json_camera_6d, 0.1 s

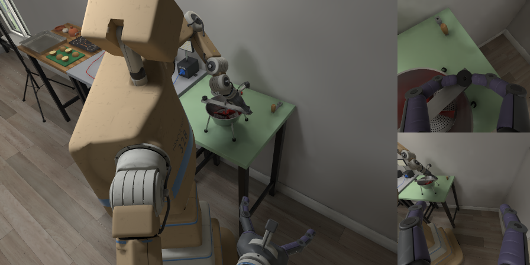R 167 183 619, 46 -32 83, 86 38 -34, 126, tips 0 -74 146, 0 74 147. L 230 -110 1351, 61 40 68, 35 64 -68, 20, tips 0 19 130, 0 -17 130. Base. Camera 1046, -10 -70 -70
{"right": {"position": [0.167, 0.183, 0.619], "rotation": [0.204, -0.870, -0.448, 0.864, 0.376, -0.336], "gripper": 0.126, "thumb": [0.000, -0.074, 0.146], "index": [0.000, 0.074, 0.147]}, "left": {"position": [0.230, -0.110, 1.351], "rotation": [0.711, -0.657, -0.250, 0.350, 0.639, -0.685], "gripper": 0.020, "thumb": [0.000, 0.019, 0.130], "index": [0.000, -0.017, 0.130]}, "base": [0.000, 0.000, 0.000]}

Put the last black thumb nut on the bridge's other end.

{"right": {"position": [0.167, 0.183, 0.619], "rotation": [0.205, -0.871, -0.447, 0.864, 0.375, -0.337], "gripper": 0.126, "thumb": [0.000, -0.074, 0.146], "index": [0.000, 0.074, 0.147]}, "left": {"position": [0.230, -0.109, 1.351], "rotation": [0.711, -0.658, -0.248, 0.349, 0.637, -0.687], "gripper": 0.006, "thumb": [0.000, 0.020, 0.130], "index": [0.000, -0.018, 0.130]}, "base": [0.000, 0.000, 0.000]}
